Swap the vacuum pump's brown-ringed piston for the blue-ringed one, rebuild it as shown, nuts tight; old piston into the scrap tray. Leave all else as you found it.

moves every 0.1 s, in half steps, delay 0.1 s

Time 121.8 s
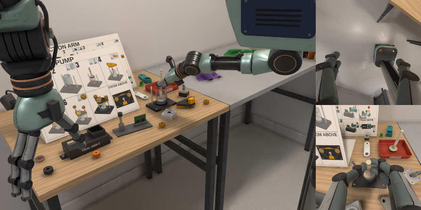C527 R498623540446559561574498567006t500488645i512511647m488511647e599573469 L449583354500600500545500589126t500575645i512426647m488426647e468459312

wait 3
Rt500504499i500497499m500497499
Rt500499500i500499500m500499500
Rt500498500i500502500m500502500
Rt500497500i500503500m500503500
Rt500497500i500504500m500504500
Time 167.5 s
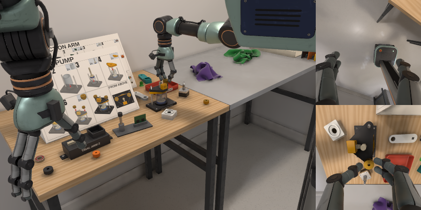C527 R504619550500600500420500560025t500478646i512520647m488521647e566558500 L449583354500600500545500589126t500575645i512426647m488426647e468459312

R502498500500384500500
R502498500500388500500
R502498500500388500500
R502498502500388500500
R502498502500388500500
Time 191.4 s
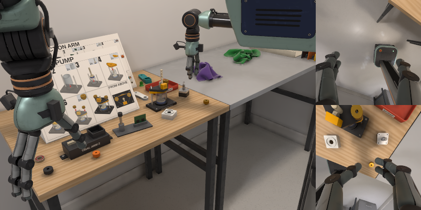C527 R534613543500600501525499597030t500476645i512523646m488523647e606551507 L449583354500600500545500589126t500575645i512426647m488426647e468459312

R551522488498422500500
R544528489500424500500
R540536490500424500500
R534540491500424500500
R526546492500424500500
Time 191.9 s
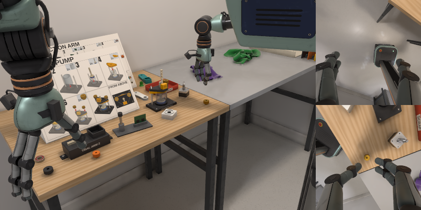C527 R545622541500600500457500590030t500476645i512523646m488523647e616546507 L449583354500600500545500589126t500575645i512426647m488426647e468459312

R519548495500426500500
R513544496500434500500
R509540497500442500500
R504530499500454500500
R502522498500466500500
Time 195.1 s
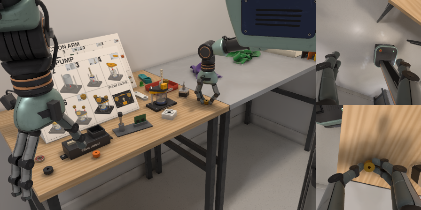C527 R548644540500600500415500553018t500482645i512516647m488517647e609559496 L449583354500600500545500589126t500575645i512426647m488426647e468459312

R502474500
R502450500500494500500
R500434498500468500500
R496430497500440500500
R488432498498428500500
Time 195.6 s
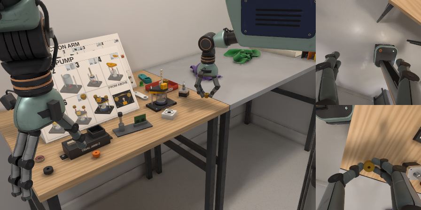C527 R548632540500600501406500534018t500482645i512516647m488517647e615552501 L449583354500600500545500589126t500575645i512426647m488426647e468459312

R478438499498428500500
R464446498500428500500t500509497i500494498m500492498
R454454497500428500500t500511496i500493497m500492497
R446464496500428500500m500491497
R438472496500424500500
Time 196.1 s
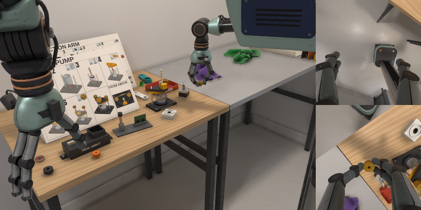C527 R538619540500600500405500469017t500482645i512516646m488517647e609552504 L449583354500600500545500589126t500575645i512426647m488426647e468459312

R434478496500422500500
R430482495500420500500
R432486495500424500500
R430486495500422500500
R430486495502420500500
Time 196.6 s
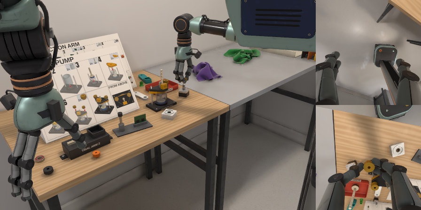C527 R520615539500600499448499415017t500482645i512516646m488517647e589561500 L449583354500600500545500589126t500575645i512426647m488426647e468459312

R430486495502420500500
R432486497500422500500
R432486497500422500500
R430486495502422500500
R430486495502420502500
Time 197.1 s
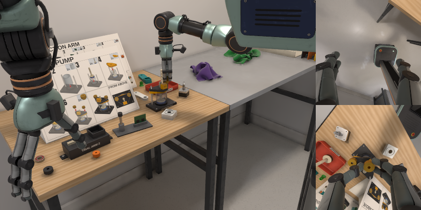C527 R501612538500600500517500401017t500482645i512516646m488517647e567562495 L449583354500600500545500589126t500575645i512426647m488426647e468459312

R438488496500428502500
R444488497500436500500
R458490497502450500500
R472492498502464500500
R488496498500482500500t500509497i500495498m500492497
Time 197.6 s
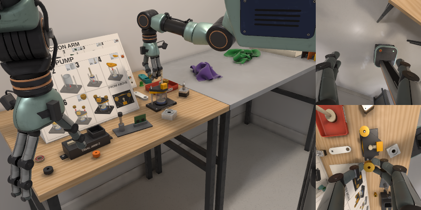C527 R487610538500600500563500422017t500482645i512516646m488517647e553558493 L449583354500600500545500589126t500575645i512426647m488426647e468459312

R496496499500492502500t500507498i500496499m500494498
hold
hold
hold
hold
hold
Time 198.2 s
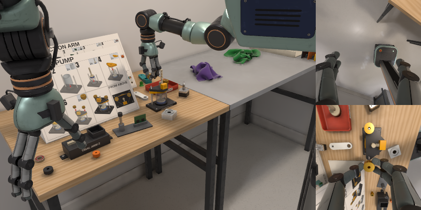C527 R486610538500600500566500425017t500482646i512516647m488517647e553558493 L449583354500600500545500589126t500575645i512426647m488426647e468459312

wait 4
R502502498
R504506499
R504510499
R504510501
R502510498
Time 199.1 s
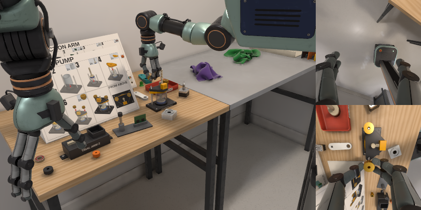C527 R487612538500600500566500425017t500482646i512516647m488517647e553558493 L449583354500600500545500589126t500575645i512426647m488426647e468459312

R502510498
R502510498
R502510500
R502508500
R502508500
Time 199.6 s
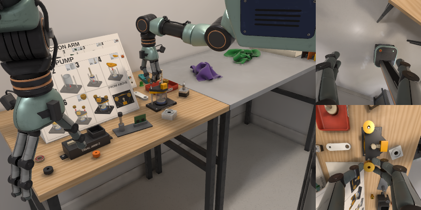C527 R487615538500600500566500425017t500482646i512516647m488517647e553558492 L449583354500600500545500589126t500575645i512426647m488426647e468459312

R502508498
R502510498
R502510498
R502510500
R502508500
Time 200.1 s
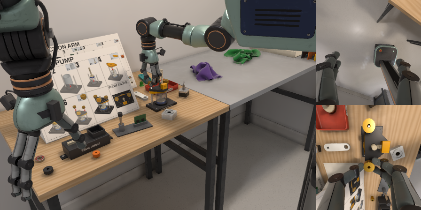C527 R486618538500600500566500425017t500482646i512516647m488517647e552559492 L449583354500600500545500589126t500575645i512426647m488426647e468459312

R502508500
R504508499
R504506499
hold
hold
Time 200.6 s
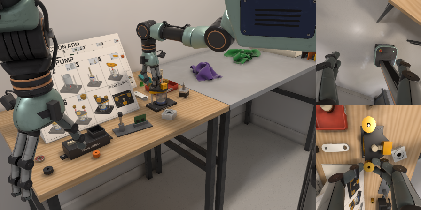C527 R487621538500600500566500425018t500482646i512516647m488517647e552559492 L449583354500600500545500589126t500575645i512426647m488426647e468459312

R502498500500502500500
R500498500500508500500
R500498500500518500500
R500498500500530500500
R502498500500550500500
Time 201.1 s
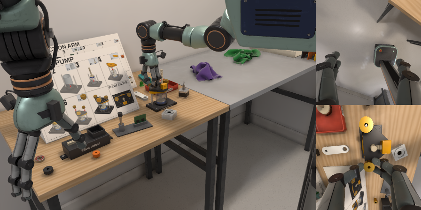C527 R487620538500600500556500417017t500482646i512516647m488517647e552558492 L449583354500600500545500589126t500575645i512426647m488426647e468459312

R502498500500572500500
R502498500500592500500t500509497i500494498m500492497
R502498500500606500500t500508497i500495498
R502498500500612500500t500509497i500494498
R502498500500612500500t500510496i500493498m500491497
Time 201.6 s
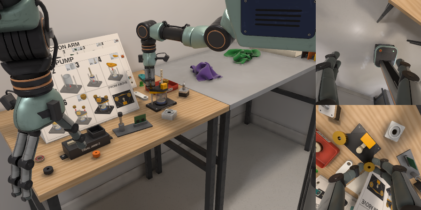C527 R487621538500600500477500403017t500482646i512516647m488517647e552558492 L449583354500600500545500589126t500575645i512426647m488426647e468459312

R502498500502612500500
R502498498502612500500
R502496498500614500500t500510496i500492497
R502498500500614502500
R502498500500614500500
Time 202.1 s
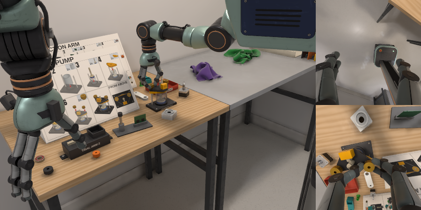C527 R487621537500600500405500469017t500482645i512515646m488516646e552559492 L449583354500600500545500589126t500575645i512426647m488426647e468459312

R502496500500612500500
R502496500500614500500
R502496500502614500500
R502496500502616500500
R502496500500614500500
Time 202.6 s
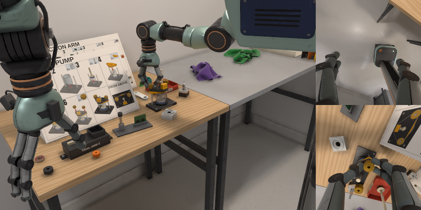C527 R487621537500600500423500564017t500482645i512515646m488516646e552559491 L449583354500600500545500589126t500575645i512426647m488426647e468459312

R502496500500614500500
R502496500500616500500
R502496500502614500500t500511496i500494498
R502496500502614500500
R502496500500614500500
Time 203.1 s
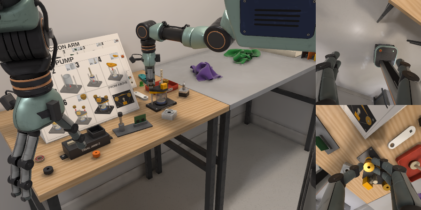C527 R487621537500600500515500599017t500482645i512515646m488516646e552559491 L449583354500600500545500589126t500575645i512426647m488426647e468459311

R502496500500614502500
R502496500500614500500
R502496500500612500500
R502496500500614500500
R502496500502614500500
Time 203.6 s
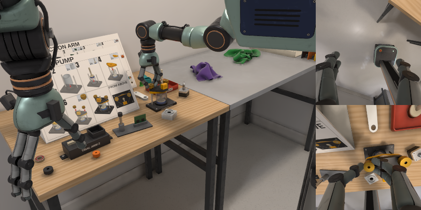C527 R486621537500600500592500540017t500482645i512515646m488516647e552559492 L449583354500600500545500589126t500575645i512426647m488426647e468459311

R502496500502616500500
R502496500500606500500
R502496500500568502500
hold
R502496498500504500500
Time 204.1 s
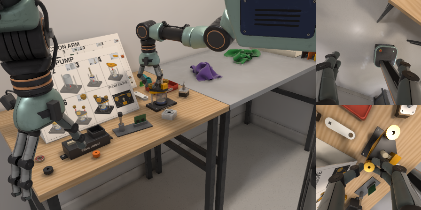C527 R486621538500600500595500469017t500482645i512516646m488517647e552559492 L449583354500600500545500589126t500575645i512426647m488426647e468459312

hold
hold
R502494498500486500500t500508497i500495498m500493497
R502494498500470500500t500503499i500498499m500498499
R502492498500448500500t500499500i500501500m500501500
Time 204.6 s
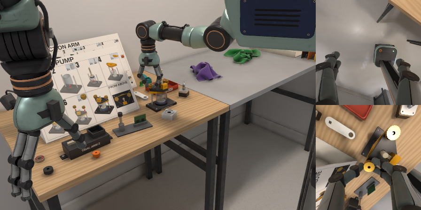C527 R486621538500600500598500479018t500482646i512516647m488517647e552558492 L449583354500600500545500589126t500575645i512426647m488426647e468459312

R502492498500428500500t500498500i500502500m500502500
R502492498500408502500t500497500i500503500m500503500
R502492498500394502500
R502494498500390500500
R504496499500386500500i500501500m500501500
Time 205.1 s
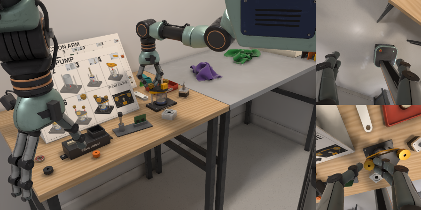C527 R486619537500600500582500557024t500478646i512519647m488520647e552559492 L449583354500600500545500589126t500575645i512426647m488426647e468459312

R504496499500386500500i500501500
R504496499500386500500
R504498499500388500500
R504498499500384500500
R504498499500384500500
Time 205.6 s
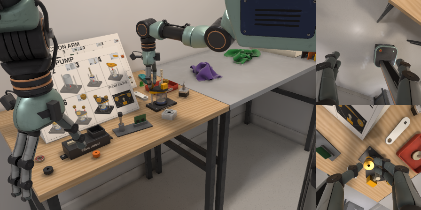C527 R487619537500600500493500600025t500478646i512520647m488521647e553559492 L449583354500600500545500589126t500575645i512426647m488426647e468459312

R504498501500388500500
R504498501500388500500
R504496501500388500500
R504496501500388500500
R504498501500386500500
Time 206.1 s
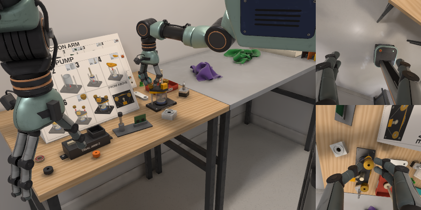C527 R487618537500600500411500546025t500478646i512520647m488521647e553559492 L449583354500600500545500589126t500575645i512426647m488426647e468459312

R502498500500388500500
R502498500500384500500
R502498502500386500500
R502498502500388500500
R500498502500386500500
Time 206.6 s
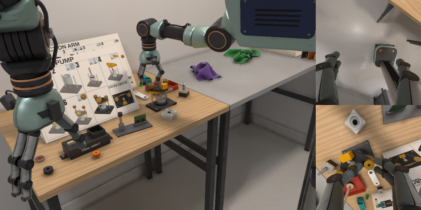C527 R487618538500600500414500449025t500478646i512520647m488521647e553559492 L449583354500600500545500589126t500575645i512426647m488426647e468459312

R500500500500386500500
R502502498500384500500
R502502498500386500500
R500500500500386500500
R500500500500386500500
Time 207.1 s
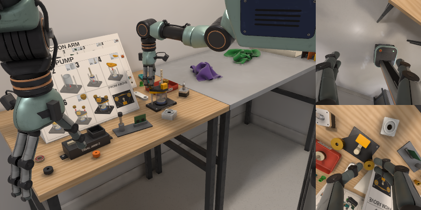C527 R487619538500600500499500400025t500478646i512520647m488521647e552558492 L449583354500600500545500589126t500575645i512426647m488426647e468459312

R500500500500388500500
R500502498500396500500
R500500498500432500500
hold
hold
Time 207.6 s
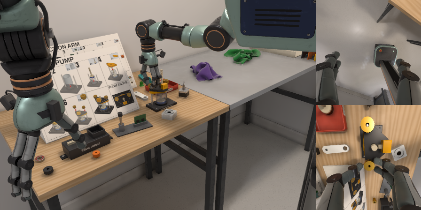C527 R486620538501600500564500423025t500478646i512520647m488521647e552558492 L449583354500600500545500589126t500575645i512426647m488426647e468459312

hold
R504498501500500502500t500506500i500495500m500495500
R504498501500502502500
R504498501500512500500i500495500m500495500
R502498500500528500500t500503499i500498499m500498499
R502498500500552500500t500507497i500495498m500495498
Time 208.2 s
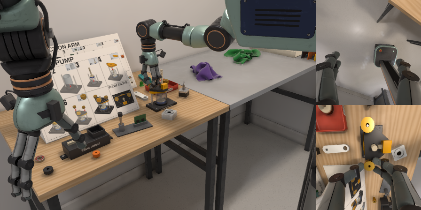C527 R487620538500600500559500420019t500482646i512517647m488518647e552558492 L449583354500600500545500589126t500575645i512426647m488426647e468459312

R502498500500572500500t500511495i500492497m500492497
R504498501500592500500i500492497
R504496499500606500500t500511496i500491497m500490497
R504496499502612500500
R504496499500614500500
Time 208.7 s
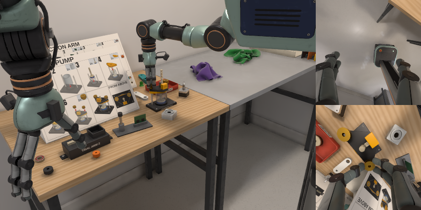C527 R487620538500600500488500401017t500483645i512517647m488517647e552559492 L449583354500600500545500589126t500575645i512426647m488426647e468459312

R502496498500616500500i500491497
R502498498500614500500
R502498498500612500500
R502496498500614500500
R502496498500612500500
